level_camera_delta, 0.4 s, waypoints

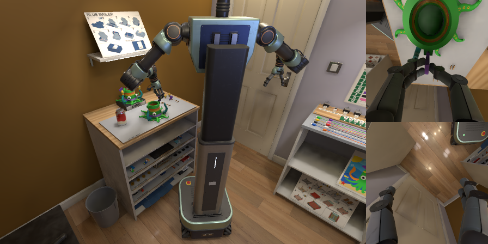R 752 547 1443, 0 100 0, -100 0 -7, 126, tips 0 -75 146, 12 74 147, -12 74 147. L -173 613 1316, 21 96 16, -71 4 70, 3, tips 0 10 145, 12 -9 146, -12 -10 146. Base. Camera 1625, 1 54 84, 100 -1 0

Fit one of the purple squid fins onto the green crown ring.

R501501501500500500500 L500500500499500501497t500485492i500513494m500511495 B500500500
